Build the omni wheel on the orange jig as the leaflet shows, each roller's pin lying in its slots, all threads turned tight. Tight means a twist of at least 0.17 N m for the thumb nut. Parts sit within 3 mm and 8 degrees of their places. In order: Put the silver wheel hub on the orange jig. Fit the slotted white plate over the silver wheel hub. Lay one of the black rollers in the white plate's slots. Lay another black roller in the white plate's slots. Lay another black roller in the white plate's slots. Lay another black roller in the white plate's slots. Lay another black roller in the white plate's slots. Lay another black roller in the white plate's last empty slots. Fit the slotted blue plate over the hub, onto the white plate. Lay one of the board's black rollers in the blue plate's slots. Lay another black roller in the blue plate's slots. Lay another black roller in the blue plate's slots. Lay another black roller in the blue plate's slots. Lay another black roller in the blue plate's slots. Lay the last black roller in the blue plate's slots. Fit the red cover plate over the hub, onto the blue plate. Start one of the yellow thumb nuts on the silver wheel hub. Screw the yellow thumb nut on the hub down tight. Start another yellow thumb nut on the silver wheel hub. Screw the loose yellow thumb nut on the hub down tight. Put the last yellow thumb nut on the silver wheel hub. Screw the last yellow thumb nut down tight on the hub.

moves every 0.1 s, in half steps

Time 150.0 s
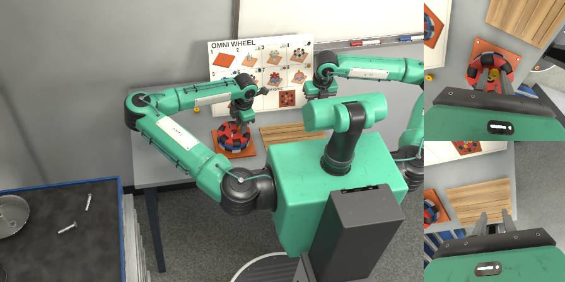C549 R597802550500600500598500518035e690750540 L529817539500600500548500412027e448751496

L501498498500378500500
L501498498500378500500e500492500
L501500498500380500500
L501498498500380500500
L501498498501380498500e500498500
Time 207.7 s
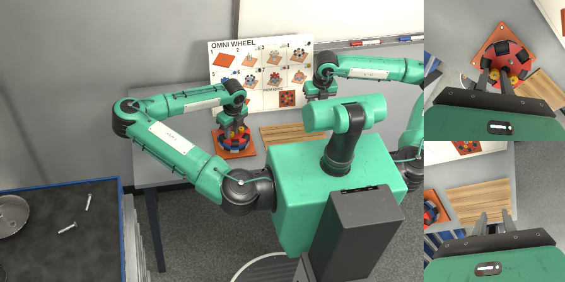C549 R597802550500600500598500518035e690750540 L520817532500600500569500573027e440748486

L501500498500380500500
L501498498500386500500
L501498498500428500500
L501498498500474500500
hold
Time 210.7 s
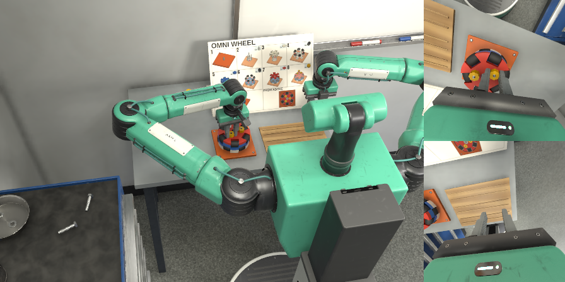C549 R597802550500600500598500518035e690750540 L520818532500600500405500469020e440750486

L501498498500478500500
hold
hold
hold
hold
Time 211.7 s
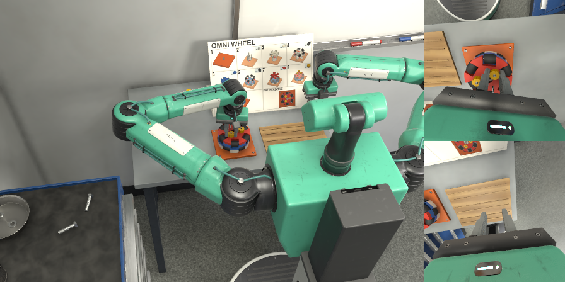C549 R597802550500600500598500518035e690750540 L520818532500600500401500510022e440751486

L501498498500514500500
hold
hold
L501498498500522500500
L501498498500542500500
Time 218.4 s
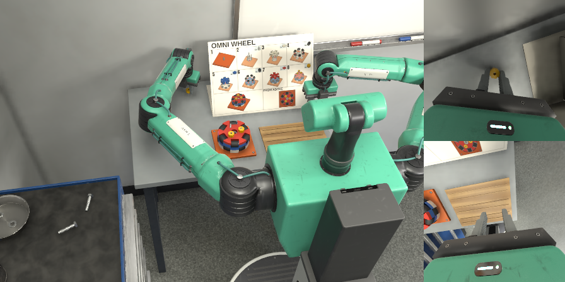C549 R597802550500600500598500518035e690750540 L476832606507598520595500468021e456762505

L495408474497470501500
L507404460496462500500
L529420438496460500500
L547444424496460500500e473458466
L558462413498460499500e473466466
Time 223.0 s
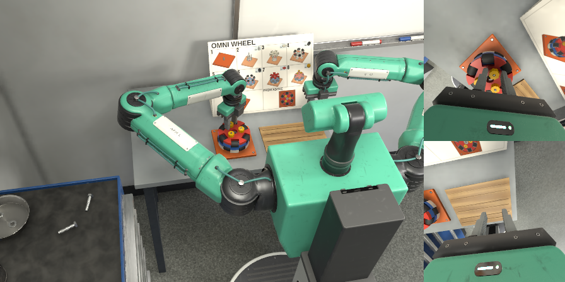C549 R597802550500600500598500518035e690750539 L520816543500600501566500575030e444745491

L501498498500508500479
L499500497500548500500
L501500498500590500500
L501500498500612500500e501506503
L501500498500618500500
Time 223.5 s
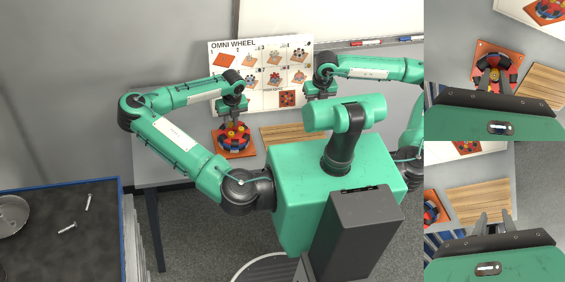C549 R597802550500600500598500518035e690750539 L519816543500600500598500520021e444746491

L501500498500620500500
L501500498500620500500e501506503
L501500498500618500500
L501500498500618500500
L503500499500618500500e499504502
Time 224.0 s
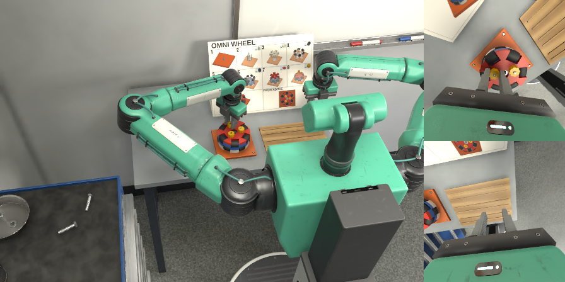C549 R597802550500600500598500518035e690750539 L519817543500600500564500423021e444748491

L503500499500616500500
L503500499500618500500
L501500498500618500500e501506503
L501500496500618500500
L501500496500616500500
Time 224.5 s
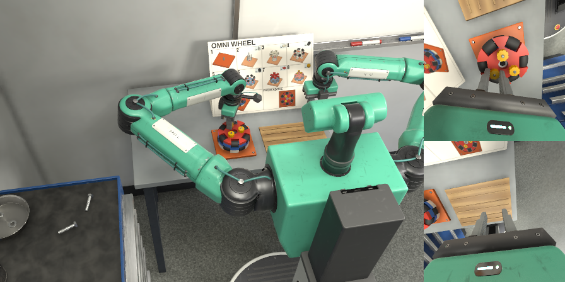C549 R597802550500600500598500518035e690750539 L519817543500600500463500407021e444749491

L501500496500616500500e501506503
L501500496501618498500
L501500496500620500500e501504503
L501500496500618500500
L501500496500616500500
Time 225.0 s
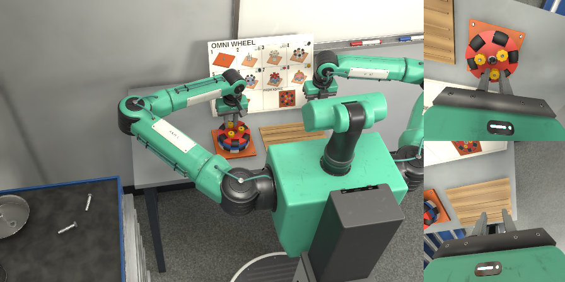C549 R597801550500600500598500518035e690750540 L519817543500600500402500478021e444750491

L501500496500618500500e503502503
L501500498500618500500
L501500498500610500500
L501500498500570500500
L501500498500526500500
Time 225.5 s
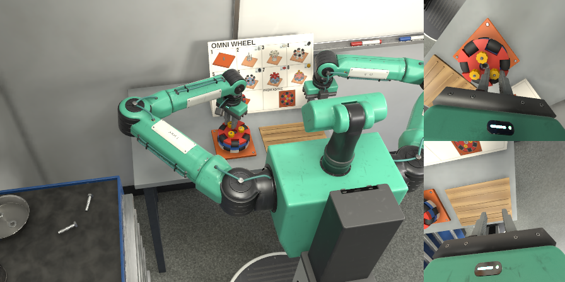C549 R597802550500600500598500518035e690750540 L519817543499600500426499567021e444752491

hold
hold
L501500498500472500510
L501500498500442500506e503496503
L501498498500412500500
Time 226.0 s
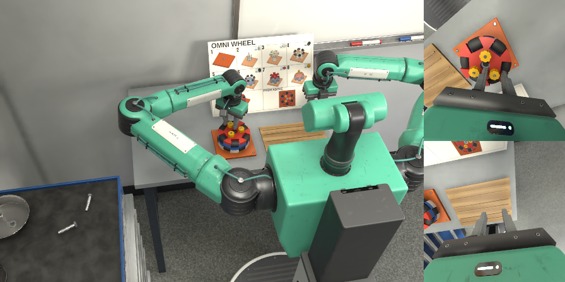C549 R597802550500600500598500518035e690750540 L519817543499600500410500544027e444751491

L501496498500390500500e500492500
L501498498500380500500
L501498498500380500500
L501498498500378500500e500494500
L501498498500378500500
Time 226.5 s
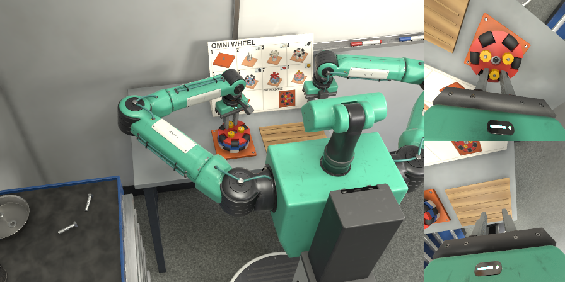C549 R597802550500600500598500518035e690750540 L519817543500600500419500441027e444750491

L501498498500380500500
L501498496500380500500e500498500
L501498498500378500500
L501498498500378500500e505494504
L501498498499378502500
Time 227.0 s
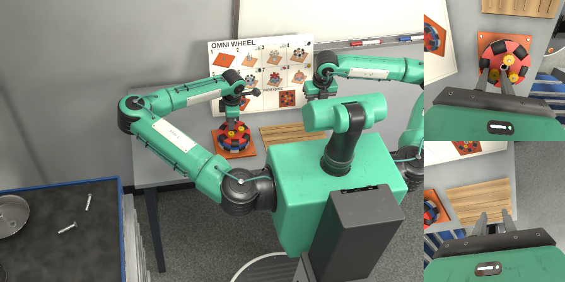C549 R597801550500600500598500518035e690750539 L519817543500600500517500401027e444749491

L501498498500380500500
L501500498500378500500e505496504
L499498497500378500500
L501498498500378500500e505494504
L501498498500380500500
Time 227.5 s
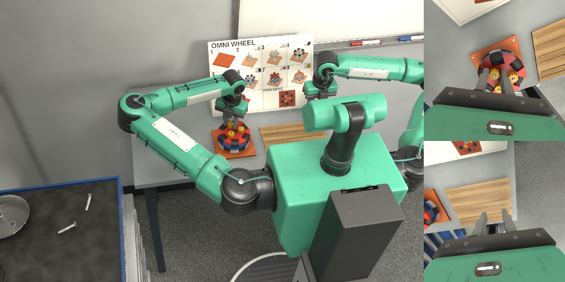C549 R597802550500600500598500518035e690750540 L519817543500600500596500472027e444748491

L501498498500380500500e505494504
L501498498500380500500
L501498498500378500500e505492504
L501498498500378500500
L501498498500378500500
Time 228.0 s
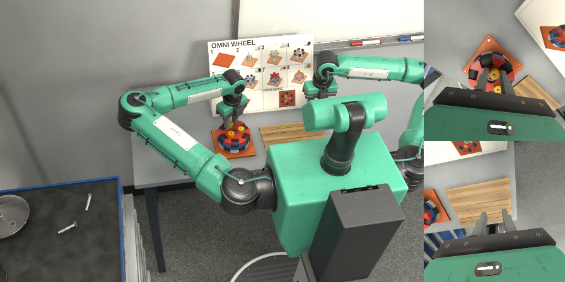C549 R597802550500600500598500518035e690750540 L519817543500600500568500573027e445746491

L501498498500378500500e502494501
L501498498502380501500
L501498498502388501500
L501498498500428500500e503496503
hold
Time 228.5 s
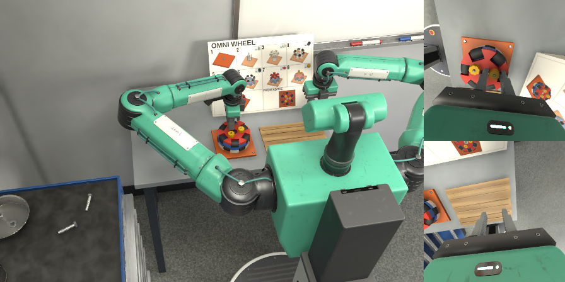C549 R597801550500600500598500518035e690750539 L519817543499600500488500599027e445744491

L501498498
hold
L501498498501506498489
L501498498500532500500
L501498498500564500500
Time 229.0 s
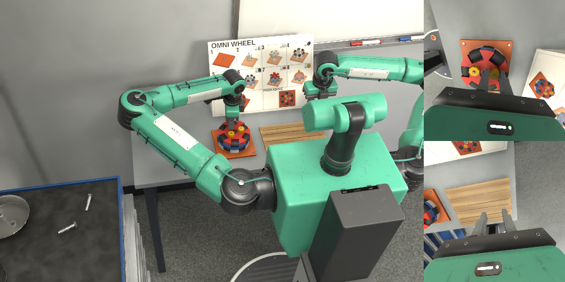C549 R597802550500600500598500518035e690750540 L519817543500600500504500600022e445744491

L501498498500594500500e501504503
L501498498500612500492
L501498498500618500500
L501498498500618500500e501508503
L501498498502620501500
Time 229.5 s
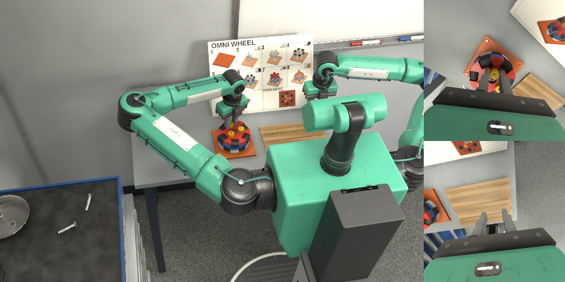C549 R597802550500600500598500518035e690750540 L519817543500600500587500549021e444746491

L501498498500620500500e498502499
L501498498500620500500
L501498498500620500500
L501498498500620500500e499510502
L503498499500620500500
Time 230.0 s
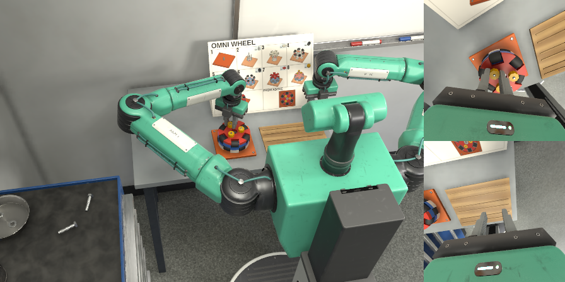C549 R597801550500600500598500518035e690750539 L519817543500600500583500445021e444748491

L503498499500622500500e501502503
L503498499500622500500
L503498499500620500500e501504503
L503498499500618500500
L503498499500620500500e499504502
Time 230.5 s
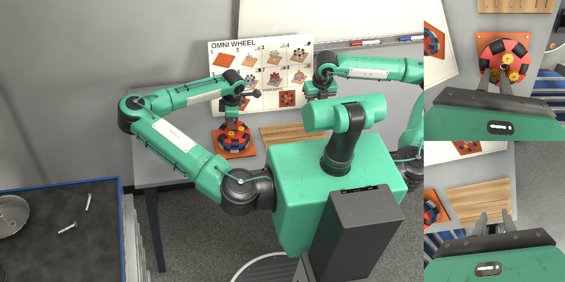C549 R597802550500600500598500518035e690750539 L519817543500600500489500401021e444749491

L501498498501622498500
L501498496500620500500
L501498496500620500500e503504503
L503498497500620500500
L503498497500620500500
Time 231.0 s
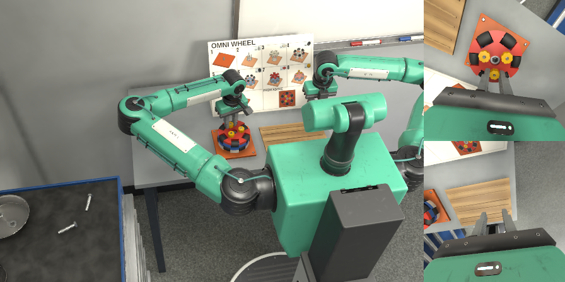C549 R597802550500600500598500518035e690750539 L519817543500600500411500455021e444750491

L501498496500620500500e501506503
L501498496500620500500
L501498496500620500500e503504503
L501498496500612500500
L501498498500572500500
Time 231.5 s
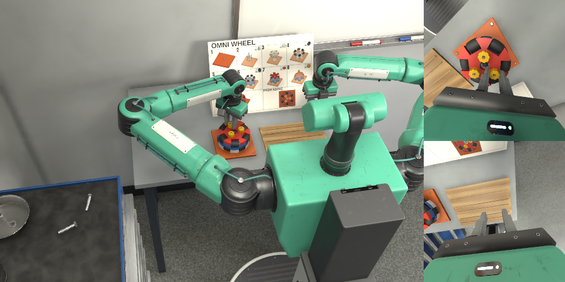C549 R597802550500600500598500518035e690750539 L519817543500600500423500563021e444751491

L501498498500526500500
hold
L501498498500500500500
L501498498500496500510
L501498498500472500506e500492500
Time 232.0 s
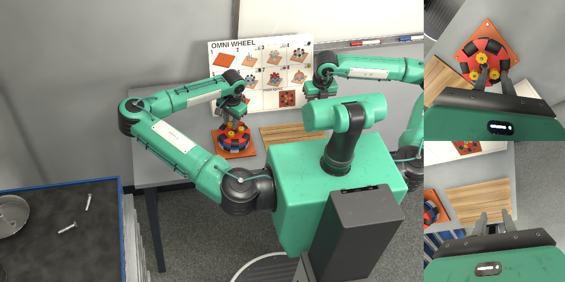C549 R597802550500600500598500518035e690750539 L519817543500600500425500566031e444752491

L501498498500444500500
L501498498500414500500
L501498496500392500500
L501498498500380500500e503496503
L501498498500378500500
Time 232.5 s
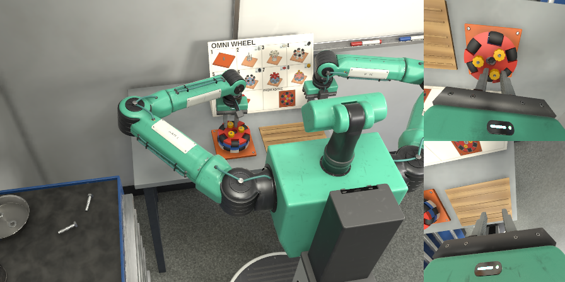C549 R597801550500600500598500518035e690750539 L519817543500600500402500481027e444751491

L501498498500380500500e500494500
L501500498500380500500
L501498498500378500500e500494500
L501498498500378500500
L501498498500380500500
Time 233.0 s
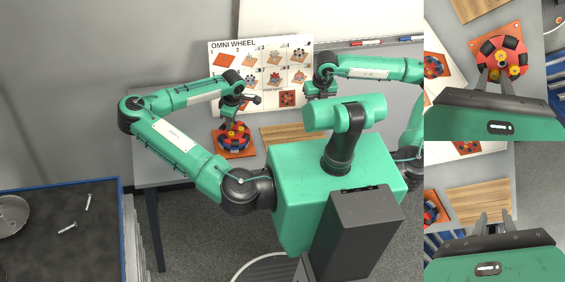C549 R597802550500600500598500518035e690750540 L519817543500600500473500404027e444749491

L501500498500380500500e505494504
L499498497500378500500
L501496498500378500500
L501498498500378500500e503496503
L501500498498380499500
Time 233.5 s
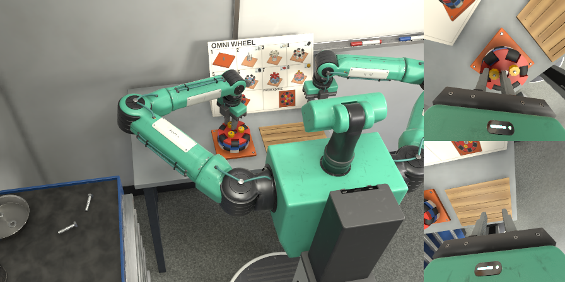C549 R597801550500600500598500518035e690750540 L519817543500600501574500433027e444748491

L501498498500380500500e505492504
L501498498500378500500
L501498498500378500500
L501500498500380500500e503496503
L501498498500380500500
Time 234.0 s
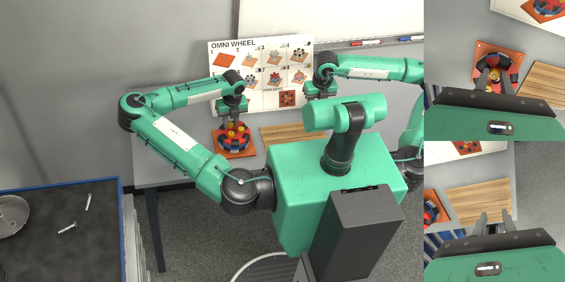C549 R597802550500600500598500518035e690750540 L519817543500600500593500537027e444747491

L501496498500378500500e500492500
L501498498500378500500
L501498498500380500500e502490501
L501498498500380500500
L501498498502388501500
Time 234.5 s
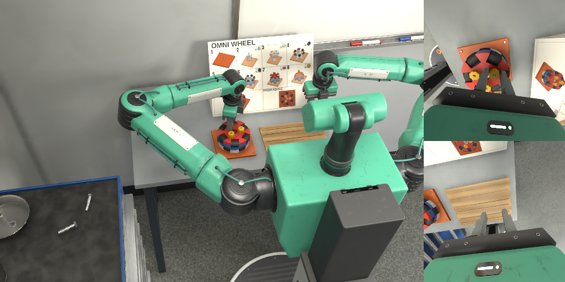C549 R597802550500600500598500518035e690750540 L519817543500600500509500600027e445745491

L501498498500428500500
L501498498501472498500
hold
hold
L501500496500534500489
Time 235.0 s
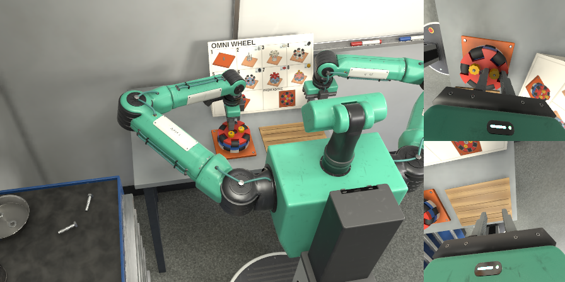C549 R597802550500600500598500518035e690750540 L519817543500600500490500599027e445745491

L501500498500568500500e503500503
L501498498500596500500
L501498498502612501500
L501498498502618501500e501506503
L501498498500620500492
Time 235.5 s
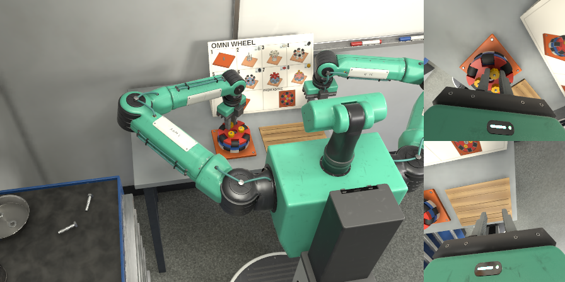C549 R597802550500600500598500518035e690750540 L519817543500600500567500574021e444746491

L501498498500620500500
L501498498500620500500e501506503
L501498498500620500500
L501498498502620501500
L501498498502620501500e501506503
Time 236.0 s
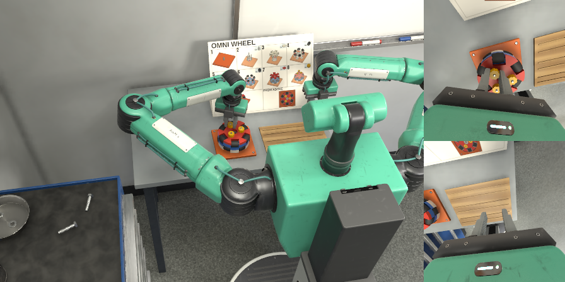C549 R597802550500600500598500518035e690750540 L519817543500600500593500464021e444748491

L501498498500620500500
L503498499500620500500e501500503
L503498499500620500500
L503498499500620500500
L503498499500620500500e499506502
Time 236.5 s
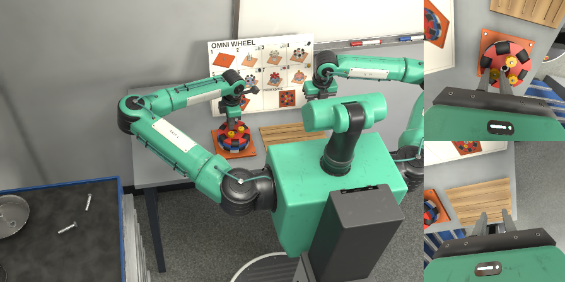C549 R597802550500600500598500518035e690750540 L519817543500600500510500401021e444749491

L503498497500620500500
L503498497500620500500
L501498496500620500500e503504503
L501498496500620500500
L501498496500622500500
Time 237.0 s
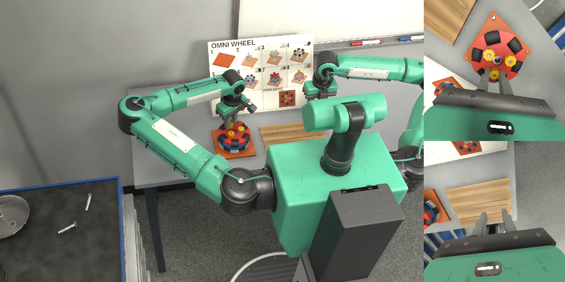C549 R597802550500600500598500518035e690750539 L519817543500600500416500446021e444750491

L501498496500620500500e501506503
L501498496500620500500
L501498496500620500500e503502503
L501498496500622500500
L501498496500612500500
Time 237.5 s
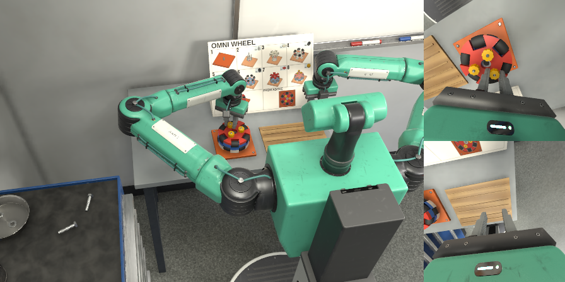C549 R597802550500600500598500518035e690750539 L519817543499600500414499550021e444751491

L501498496500572500500e503502503
hold
hold
hold
L501498496500472500510
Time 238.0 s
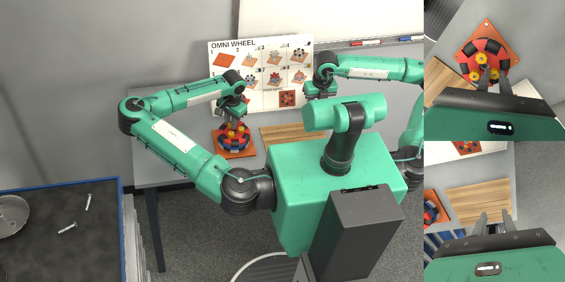C549 R597802550500600500598500518035e690750539 L519817543499600500425499566021e444751491

L501498496500440500506
L499498497500410500500e500496500
L499498497500390500500
L501498498500380500500
L501500498500380500500e503498503
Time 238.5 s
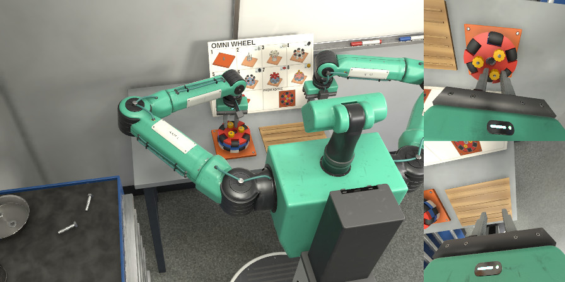C549 R597802550500600500598500518035e690750539 L519817543500600500402500481027e444751491

L500500500500378500500
L501498498500378500500e500494500
L501498498500378500500
L501496498500380500500
L501498498500380500500e503496503
